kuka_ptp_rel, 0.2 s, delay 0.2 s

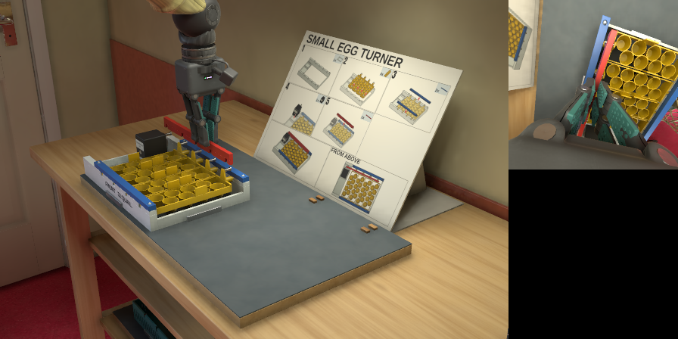R joints 144 16 -3 91 -15 -52 -74, 796 -400 120, 0 -1 -100, -95 33 -1, 7. Torso joints 569. Camera -107 -1208 573, 73 56 -40, 60 -80 -2

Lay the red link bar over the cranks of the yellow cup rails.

PTP_REL {A1 -0.07, A2 0.01, A3 0.01, A4 -0.01, A5 0.00, A6 0.04, A7 0.00}
GRIP(0.0)
